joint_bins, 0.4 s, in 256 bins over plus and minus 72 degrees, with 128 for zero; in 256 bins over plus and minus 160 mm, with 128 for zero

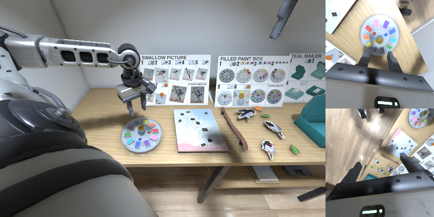R joints 147 -4 -121 61 -26 97 -128, 402 30 475, 0 0 -100, 0 100 0, 110. L joints 28 100 -33 125 -86 81 -68, 304 394 176, 0 0 -100, -99 13 0, 45. Torso joints 431. Base. Head 44 41. Camera 101 59 513, 54 52 -66, 70 -72 0

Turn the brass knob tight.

done
